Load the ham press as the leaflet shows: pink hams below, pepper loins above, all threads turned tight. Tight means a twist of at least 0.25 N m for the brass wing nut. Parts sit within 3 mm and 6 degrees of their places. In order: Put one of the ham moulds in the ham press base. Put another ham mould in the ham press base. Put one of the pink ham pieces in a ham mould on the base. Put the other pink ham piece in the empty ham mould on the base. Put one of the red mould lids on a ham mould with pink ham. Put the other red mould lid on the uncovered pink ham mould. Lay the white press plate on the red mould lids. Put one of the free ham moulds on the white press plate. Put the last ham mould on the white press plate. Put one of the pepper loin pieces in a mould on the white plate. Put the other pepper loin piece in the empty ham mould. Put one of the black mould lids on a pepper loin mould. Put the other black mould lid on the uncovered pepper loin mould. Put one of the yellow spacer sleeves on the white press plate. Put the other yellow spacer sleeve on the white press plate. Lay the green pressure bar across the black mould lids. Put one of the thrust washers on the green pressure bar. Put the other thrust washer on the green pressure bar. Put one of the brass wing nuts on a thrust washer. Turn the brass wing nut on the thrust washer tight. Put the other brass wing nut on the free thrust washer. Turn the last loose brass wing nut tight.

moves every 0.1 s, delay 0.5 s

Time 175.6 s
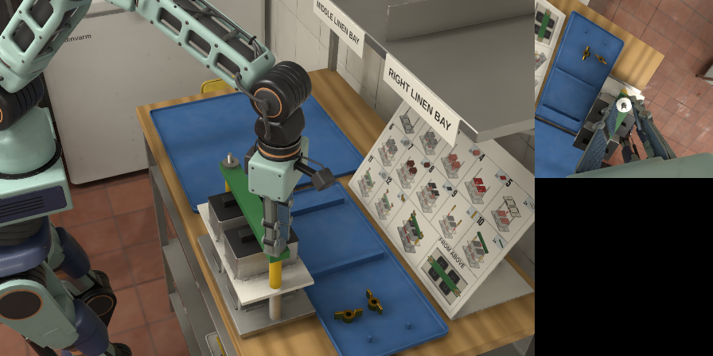C539 R503690441500600500460500408029e432593484

R507479500500496499500
R520484501501491498500
R535502502501485497500
R545524503501479495500
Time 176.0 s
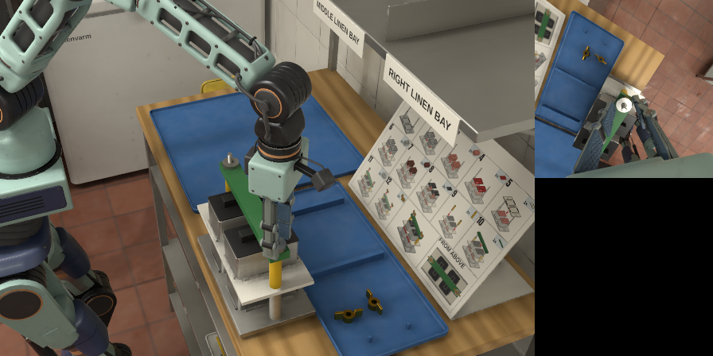C539 R503689441500600500460500408040e432593484

R547540505502476493500
R546548505501475492500
R543551506500475492500
R541552508499475492500
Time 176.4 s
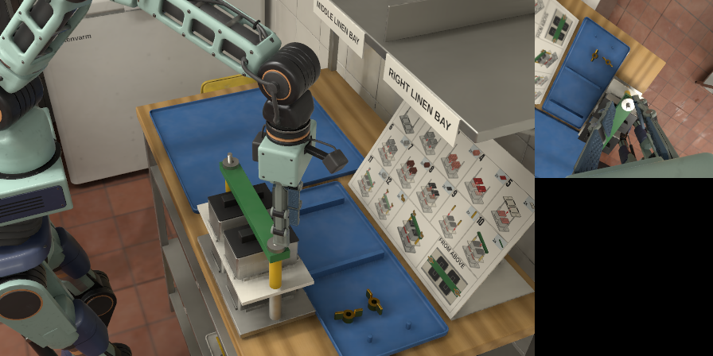C539 R511684441502600501473502404040e435596482

R539551508499476492525
R535548507499479492500
R528538506499486494500
R519526504499493496500
